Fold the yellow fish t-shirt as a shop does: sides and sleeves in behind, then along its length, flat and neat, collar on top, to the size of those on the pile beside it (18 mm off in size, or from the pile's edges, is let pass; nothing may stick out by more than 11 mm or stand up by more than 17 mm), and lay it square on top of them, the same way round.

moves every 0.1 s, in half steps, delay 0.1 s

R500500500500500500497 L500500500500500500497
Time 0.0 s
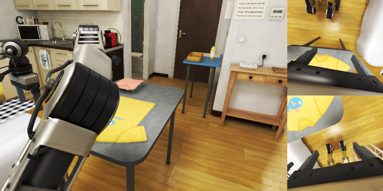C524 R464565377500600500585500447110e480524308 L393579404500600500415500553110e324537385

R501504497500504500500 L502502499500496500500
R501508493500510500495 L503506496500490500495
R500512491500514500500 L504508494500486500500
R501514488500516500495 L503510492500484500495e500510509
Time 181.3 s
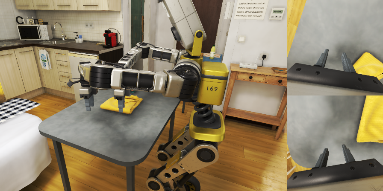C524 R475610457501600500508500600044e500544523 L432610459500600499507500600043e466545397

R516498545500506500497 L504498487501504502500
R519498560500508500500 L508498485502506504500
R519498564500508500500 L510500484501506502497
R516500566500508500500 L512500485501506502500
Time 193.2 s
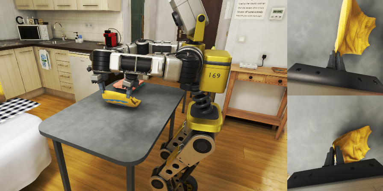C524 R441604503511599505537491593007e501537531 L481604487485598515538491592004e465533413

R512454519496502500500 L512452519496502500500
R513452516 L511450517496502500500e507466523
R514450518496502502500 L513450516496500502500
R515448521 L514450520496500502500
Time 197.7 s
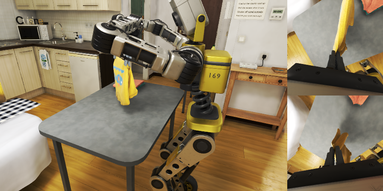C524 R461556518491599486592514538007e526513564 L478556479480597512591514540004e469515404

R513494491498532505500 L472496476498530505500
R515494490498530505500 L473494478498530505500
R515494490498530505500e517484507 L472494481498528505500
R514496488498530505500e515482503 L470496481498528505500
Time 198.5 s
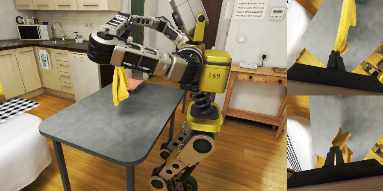C524 R468554513477597493597522494006e532508566 L465554470479596520598522497003e469520390

R512496487499522503500 L481496489500522504500
R510496488499520503500 L480496492500520504500
R508496489502518504500 L480496492502518504500
R508498489501516502500 L485496492502516504500
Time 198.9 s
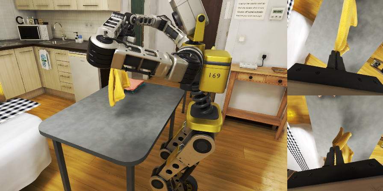C524 R469553510474597496595524481006e533505565 L461553468480595523596524484003e470522387

R508498489501514502500 L487498493501514502500
R506498490499512503500 L489498497499512503500e503498492
Le503494496
R502498499500502500500
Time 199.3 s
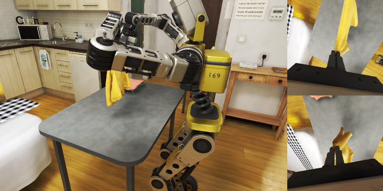C524 R471553508473596498593526473006e533504564 L459553467480595525594526477003e470522385

L500500500
R500500500
hold
hold
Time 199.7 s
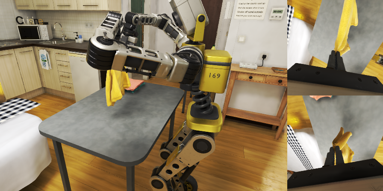C524 R471553509473596498593526473006e532504564 L459553467480595525594526477003e470522385

hold
hold
hold
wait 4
B496500500
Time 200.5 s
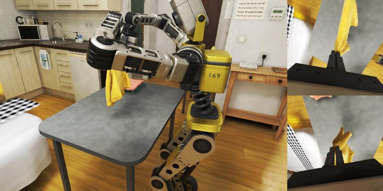C524 R471553509473596498593526473006e532504564 L459553467480595525594526477003e470522385

B483500500
B468500500
B458500500
B459500500
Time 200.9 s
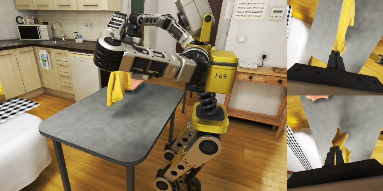C524 R482553505473596498593525473006e544504561 L471553464480595525594526477003e481522381

B469500500
B485500500
B497500497
B501500492
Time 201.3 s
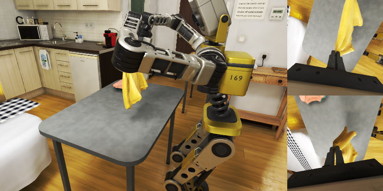C524 R491553502473596498593526473006e552504558 L479553461480595525594526477003e490522379

B499500485
B497500479
B495500473
R501500502500502500500 B493500466
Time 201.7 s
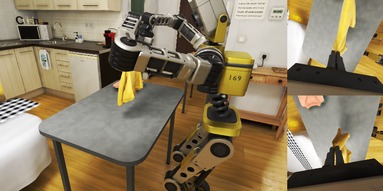C524 R495553508473596500591526467006e560504560 L481553468481595526592526471003e486522385

B492500460
L501500502 B491501455
B490501450
L500500500 B489500444
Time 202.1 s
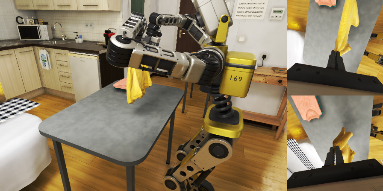C524 R509553520473596504584526453006e579504561 L489553483486595529586526457003e482522398

B489500440
L503498501500502500500 B488501435
L500500500 B487501431
B487501428
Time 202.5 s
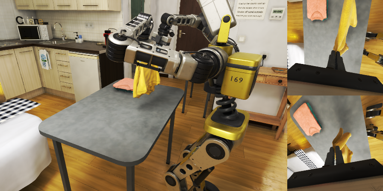C524 R527553531474596509575526439006e605504559 L500553497491595531577526442003e479522417

B486501425
R501500502 B485501422
B485501419
B485501418
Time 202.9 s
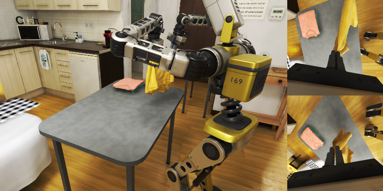C524 R553553540477596515558526423006e636504549 L520553514499595532561526425003e480522441

B485501416
L500500500 B484501416
B484502415
B484502415
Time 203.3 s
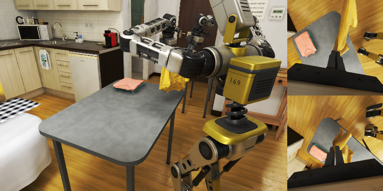C524 R584553543482596520537526411006e666504530 L545553526507595531540526412003e487522466

B485501416
B485501418
B485501419
B485501421
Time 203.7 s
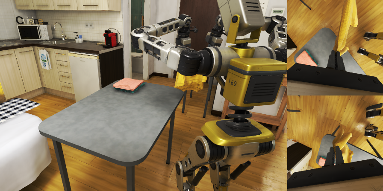C524 R613553538487596524513526404006e690504505 L571553532514595528517526405003e500522488

B486501424
B486501427
B487501430
B488501434
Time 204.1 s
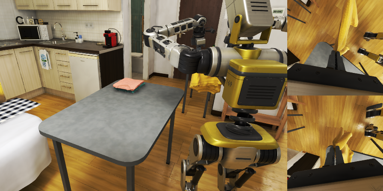C524 R638553528493596526492526404006e705504478 L595553531520595524495526403003e516522503

B489501438
B489500443
B490500448
B491500453
